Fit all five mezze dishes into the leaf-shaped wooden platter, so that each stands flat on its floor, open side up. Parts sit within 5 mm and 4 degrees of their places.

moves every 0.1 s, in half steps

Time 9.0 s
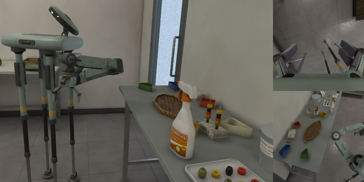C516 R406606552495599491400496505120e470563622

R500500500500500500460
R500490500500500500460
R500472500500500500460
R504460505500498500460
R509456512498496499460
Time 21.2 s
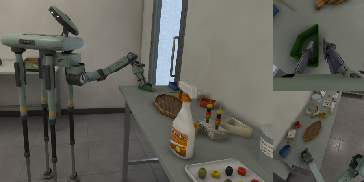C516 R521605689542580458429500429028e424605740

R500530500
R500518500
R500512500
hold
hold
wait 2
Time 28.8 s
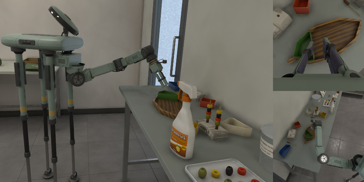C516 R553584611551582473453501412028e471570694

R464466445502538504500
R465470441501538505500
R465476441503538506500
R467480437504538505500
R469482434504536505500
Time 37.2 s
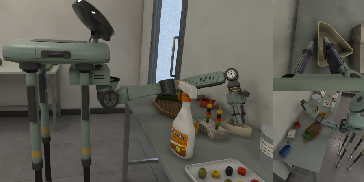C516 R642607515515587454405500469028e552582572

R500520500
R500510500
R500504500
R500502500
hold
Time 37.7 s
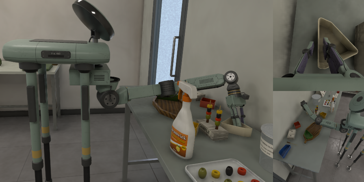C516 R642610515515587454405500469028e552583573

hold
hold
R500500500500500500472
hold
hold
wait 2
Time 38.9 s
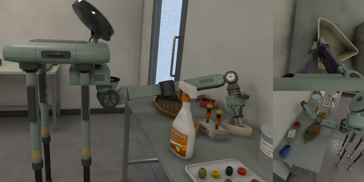C516 R642610515515587454405500469003e552583572

R500456500
R500438500
R500430509500496500500
R502436522500490500500
R501446539500482500500
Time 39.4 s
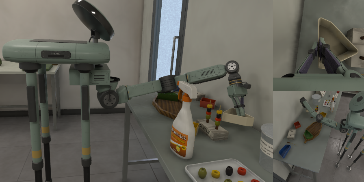C516 R642595517517587454406500466003e551574568

R494460554500472500500
R484472565500466500500
R471480564500464500500
R459486560499464502500
R450492555499464502500
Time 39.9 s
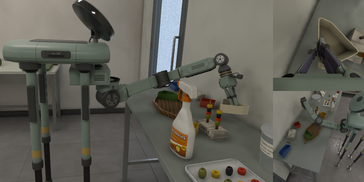C516 R637588533530587462421501439003e543572589

R445496552499464502500e451506582
R437496549499462502500e449508577
R432498546499464502500e442502573
R426498545499464502500
R422500543499464502500
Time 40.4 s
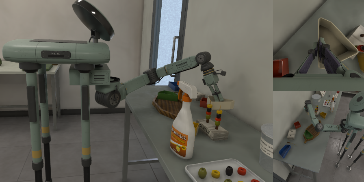C516 R620587546542587474446500416003e528573610

R421500542499462502500
R414502541499462502500
R414502538499464502500
R409502538499462502500
R407502539500462504500
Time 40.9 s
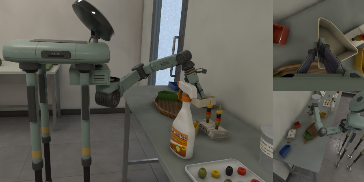C516 R597588557549587489479499402003e509569624

R406504536500464504500
R404506535499464502500e432490526
R403506532499464502500
R407506530499464502500
R419506525501470503500
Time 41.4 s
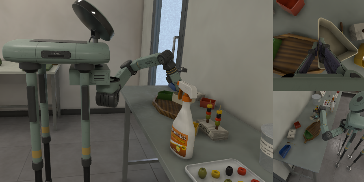C516 R571589566549587505512499401003e489566631

R433506521501476503500
R447508516499482502500
R466508511499486502500
R480506507
hold
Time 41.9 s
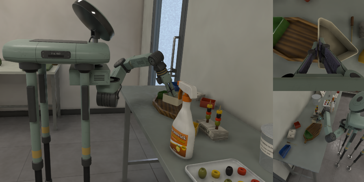C516 R559592570547587512527499404003e480564632

hold
hold
hold
hold
R501510503
R501522507
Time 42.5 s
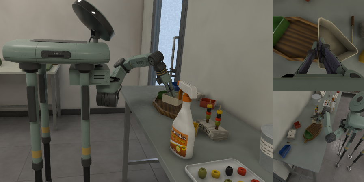C516 R559592570547587512527499404003e480565633

R501530505
R501530503
R500534500
R498538499
R500534500
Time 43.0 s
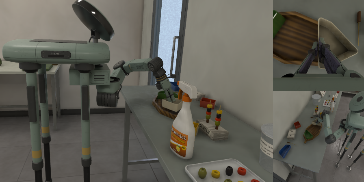C516 R559601571547587512527499404003e479569634

R498526499
R499518497
R499518495
R500514496
R501510498
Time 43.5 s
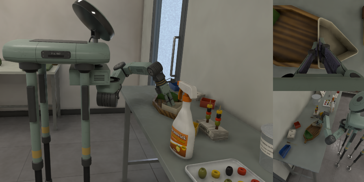C516 R559607570547587512527499404003e479571635

hold
hold
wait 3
R498504499500500500522
hold
R500502500
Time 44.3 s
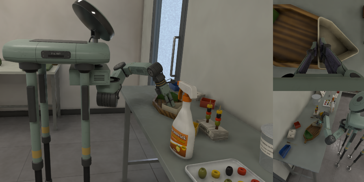C516 R559608570547587512527499404012e479571635

hold
hold
hold
R500492500
R500476500
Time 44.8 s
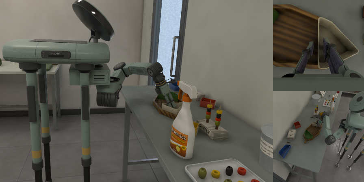C516 R559607570547587512527499404028e479571635

R500458500
R500444500e507480492
R503442506500498500500
R508448518500492500500
R517458539501484498500
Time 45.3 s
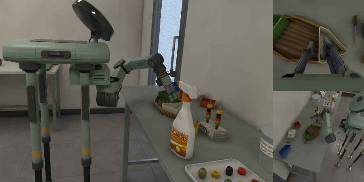C516 R559595571547587513528499404028e479566633

R527466566502476497500
R534474586502470497500
R536482599502464497500
R539486605505462496500
R537488604505462496500
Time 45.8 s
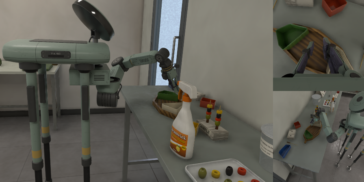C516 R568587594543586528555500416028e475562632

R536490606505462496500
R534494607505462496500
R531496607506462494500e510498499
R532498610506464494500
R530500609505464496500
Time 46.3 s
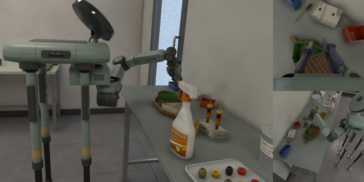C516 R577586623534583544580500440028e477560631

R526500612506464497500
R523502610506464497500
R522504611506464497500
R520506610508466498500
R517506611508466498500
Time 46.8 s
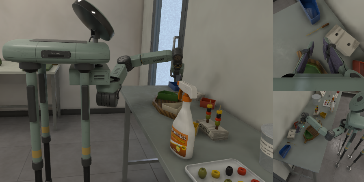C516 R583586653518581556595500469028e485559629

R514508609508468498500
R512512613508468498500
R508514611508470498500
R505518613510470499500
R500520606510472499500
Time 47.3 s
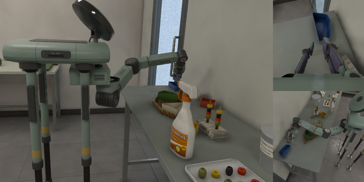C516 R585589683501577564600500498028e499562626

R498522600509474500500
R497526586507480499500
R496528567507486499500
R496528548507490499500
R499526527504494500500
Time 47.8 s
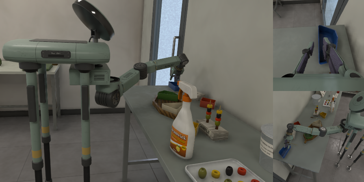C516 R584596703489574567599500516028e512569621

R502518513
R502508504
hold
hold
hold
hold
